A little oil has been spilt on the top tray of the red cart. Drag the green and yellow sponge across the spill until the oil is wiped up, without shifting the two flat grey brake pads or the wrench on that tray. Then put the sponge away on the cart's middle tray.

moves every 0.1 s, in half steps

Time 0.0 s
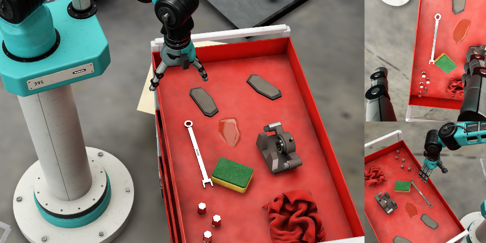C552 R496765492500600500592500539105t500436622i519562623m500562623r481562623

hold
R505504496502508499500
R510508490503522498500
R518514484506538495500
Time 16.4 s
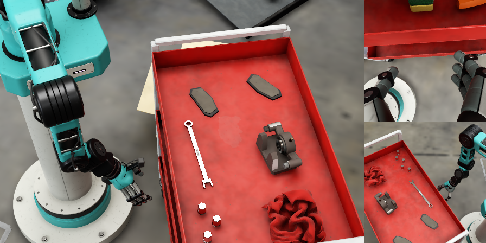C552 R468874484557582509516500401078t500453622i519546623m500546623r481546623

R497500500
hold
hold
hold
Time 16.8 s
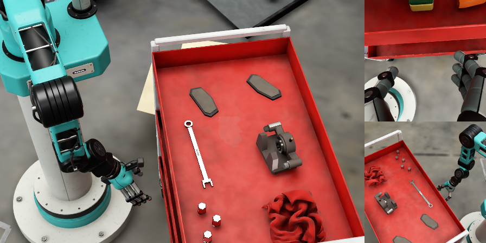C552 R468874484557582509516500401078t500453622i519546623m500546623r481546623

hold
hold
hold
hold
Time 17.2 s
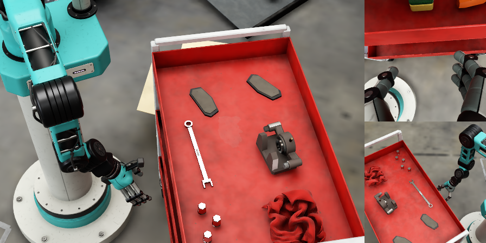C552 R468874484557582509516500401078t500453622i519546623m500546623r481546623

hold
hold
hold
hold
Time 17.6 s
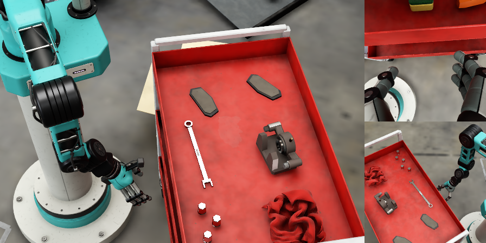C552 R468874484557582509516500401078t500453622i519546623m500546623r481546623

hold
hold
hold
hold
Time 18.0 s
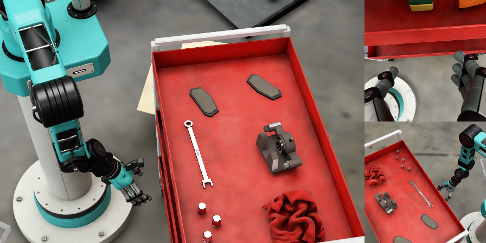C552 R468874484557582509516500401078t500453622i519546623m500546623r481546623

done
